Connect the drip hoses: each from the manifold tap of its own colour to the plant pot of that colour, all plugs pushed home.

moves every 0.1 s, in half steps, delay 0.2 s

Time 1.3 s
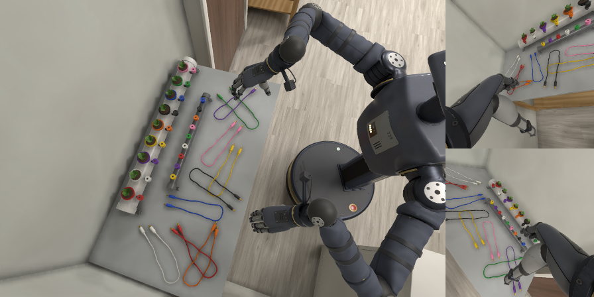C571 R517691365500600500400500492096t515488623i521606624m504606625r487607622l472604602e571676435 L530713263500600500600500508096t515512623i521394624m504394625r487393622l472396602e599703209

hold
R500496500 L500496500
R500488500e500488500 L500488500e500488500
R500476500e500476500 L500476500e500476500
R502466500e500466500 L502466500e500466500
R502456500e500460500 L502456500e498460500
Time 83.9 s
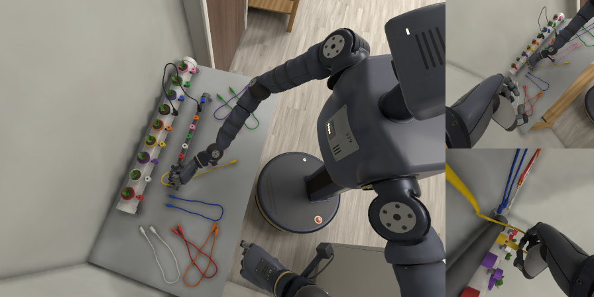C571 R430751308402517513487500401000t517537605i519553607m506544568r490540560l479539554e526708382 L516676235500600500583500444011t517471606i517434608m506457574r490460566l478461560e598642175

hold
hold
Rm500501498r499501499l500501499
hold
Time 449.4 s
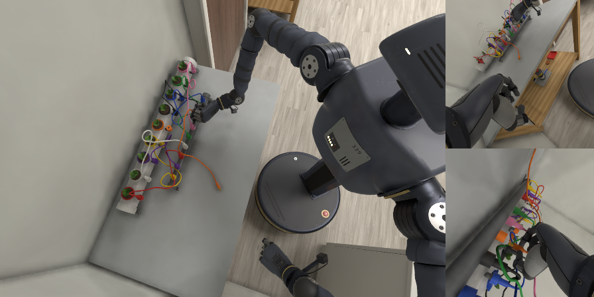C571 R451750381406517530470500405001t518535605i519556607m506545563r490543556l478542551e526673428 L534742233500600500568500426011t517472607i518435608m506457574r490460566l479461560e604652174

R498514488
R500512496
R502508500
R504504498
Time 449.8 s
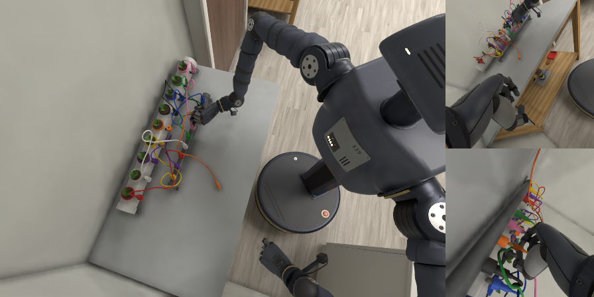C571 R450752379406517530470500405001t518535605i519556607m506545563r490543556l478542551e526676427 L534742233500600500568500426011t517472607i518435608m506457574r490460566l479461560e604652174

R504502500
R504502502
hold
R504502498
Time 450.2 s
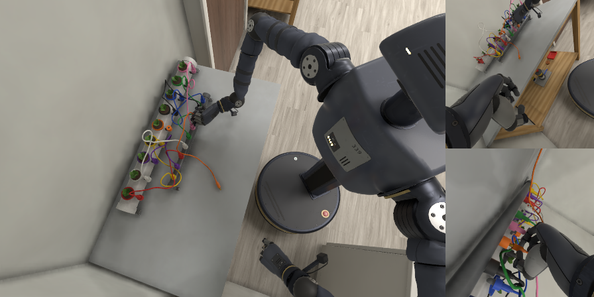C571 R451753379406517530470500405001t517535605i519556607m506545563r490543556l478542551e526676427 L534742233500600500568500426011t517472607i518435608m506457574r490460566l479461560e604652174

R504504500
R504504504
R504506506
hold
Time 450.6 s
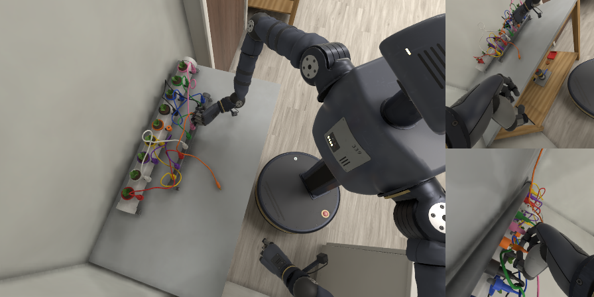C571 R451753379406517530470500405001t517535605i519556607m506545563r490543556l478542551e526676427 L534742233500600500568500426011t517472607i518434608m506457574r490460566l479461560e604652174

R502508502
hold
R502506504
hold
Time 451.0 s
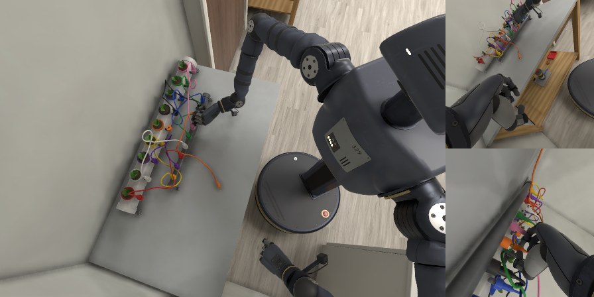C571 R451753379406517530470500405001t517535605i519556607m506545563r490543556l478542551e526677427 L534742233500600500568500426011t517472607i518435608m506457574r490460566l479461560e604652174

hold
hold
R506508506
R508510508
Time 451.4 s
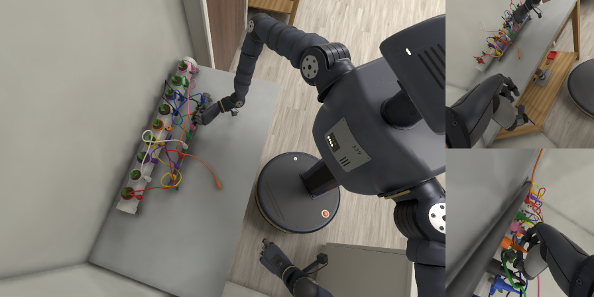C571 R451753379406517530470500405001t517535605i519556607m506545563r490543556l478542551e526677427 L534742233500600500568500426011t517472607i518435608m506457574r490460566l479461560e604652174

R504512508
R498512506
R500512504
R504510504
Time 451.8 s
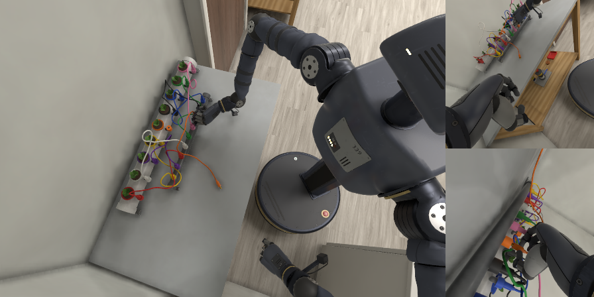C571 R452754380406517530470500405001t518535605i519556607m506545563r490543556l478542551e526677427 L534742233500600500568501426011t517472607i518435608m506457574r490460566l479461560e604652174

hold
hold
hold
hold
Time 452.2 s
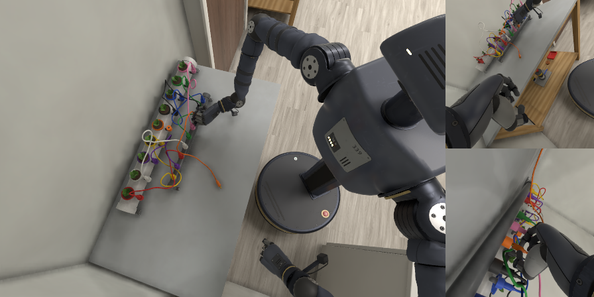C571 R452754380406517530470500405001t517535605i519556607m506545563r490543556l478542551e526677427 L534742233500600500568501426011t517472607i518434608m506457574r490460566l479461560e604652174

R504508506t501508496i502490494
R504504506t499500500i500499500
R502500504t500498500i500501500
R502496504t500497501i500502500
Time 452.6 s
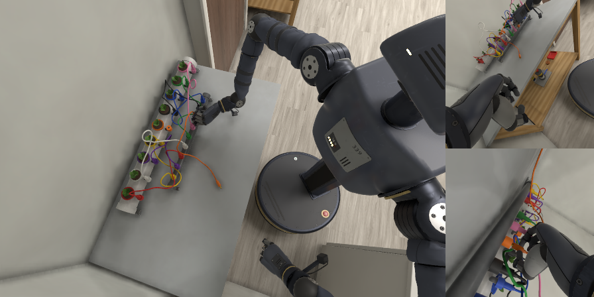C571 R452754380406517530470500405002t518534606i518558608m506545563r490543556l478542551e526677427 L534742233500600500568500426011t517472607i518435608m506457574r490460566l479461560e604652174

R502486502t500496499i500502499
R504476500t500497500
R502480498t500500499
Rt500501500i500502500m500500501r500499501l500500501
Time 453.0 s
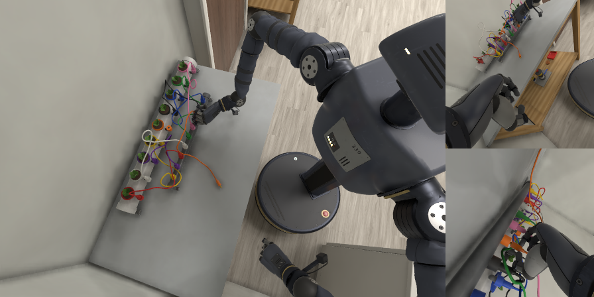C571 R453751380406517530470500405007t517530606i518560608m506545563r490543556l478542551e526674428 L534742233500600500568500426011t517472607i518435608m506457574r490460566l479461560e604652174

Rm500499505r500498504l500498504
Rt500503501i500496500m500498511r500497510l501497509
Rt500504501
hold
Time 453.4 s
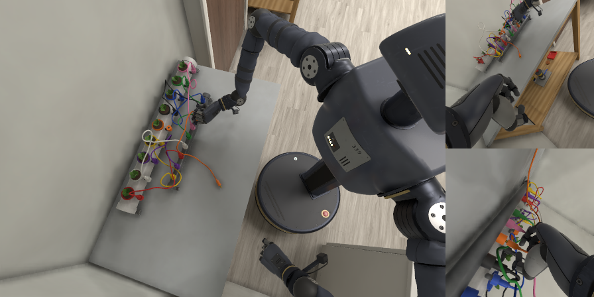C571 R453751380406517530470500405006t517532606i518561608m506544568r490541560l478540555e527674428 L534742233500600500568500426011t517472607i518434608m506457574r490460566l479461560e604652174

Rt500503500i501495500
Rt500502500
Rt500502500i500500501
Rt500498500i500499500
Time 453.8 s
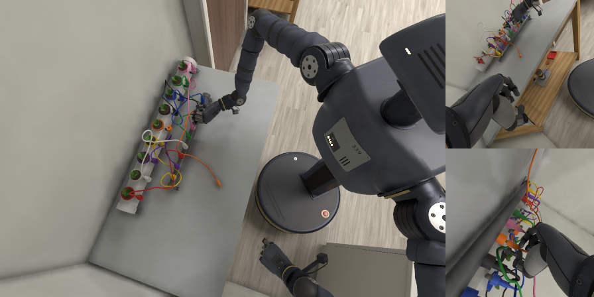C571 R453750380406517530470500405000t517536607i519556608m506543574r490540566l479539560e526674428 L534742233500600500568500426011t517472607i518435608m506457574r490460566l479461560e604652174

Rt501506496i501492495m500500499r500500499l500500499
Rt502513492i503485491m500500497r500500497l501500497
Rt502518489i504482488
R500502502m500500497r500500497l501501497
